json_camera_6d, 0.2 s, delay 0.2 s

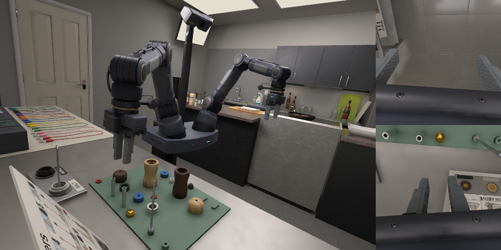R -174 85 493, -14 97 21, 84 23 -49, 26. L 442 -44 984, -11 96 25, 70 -10 70, 110. Base. Camera 1291, 11 -96 -25
{"right": {"position": [-0.174, 0.085, 0.493], "rotation": [0.522, -0.105, 0.846, 0.841, 0.228, -0.491], "gripper": 0.026}, "left": {"position": [0.442, -0.044, 0.984], "rotation": [-0.703, -0.253, 0.665, 0.703, -0.102, 0.704], "gripper": 0.110}, "base": [0.000, 0.000, 0.000]}

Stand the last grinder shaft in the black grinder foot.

{"right": {"position": [-0.090, 0.109, 0.463], "rotation": [0.521, -0.149, 0.840, 0.846, 0.224, -0.485], "gripper": 0.026}, "left": {"position": [0.443, -0.044, 0.984], "rotation": [-0.703, -0.252, 0.665, 0.703, -0.100, 0.705], "gripper": 0.110}, "base": [0.000, 0.000, 0.000]}
